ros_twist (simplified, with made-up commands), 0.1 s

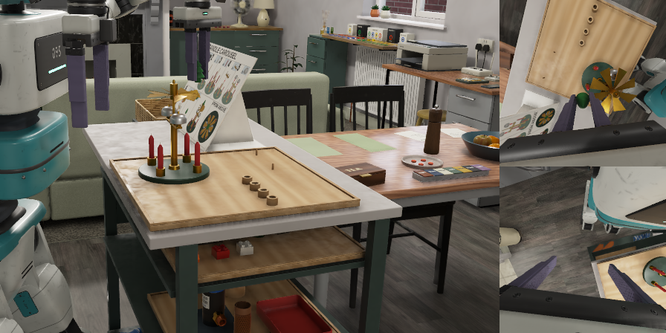R 259 -160 1123, 0 0 -100, 0 100 0, 128. L 386 345 1115, 1 0 -100, -58 -81 0, 31. Camera 568 -1217 1357, -3 96 -29, 100 4 3

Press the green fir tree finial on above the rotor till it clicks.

right_twist: {linear: {x: 0.000, y: 0.000, z: 0.000}, angular: {x: 0.00, y: 0.00, z: 0.00}}
right_gripper: {position: 0.128}
left_twist: {linear: {x: -0.116, y: -0.150, z: 0.084}, angular: {x: 0.05, y: 0.05, z: -0.03}}
left_gripper: {position: 0.021}
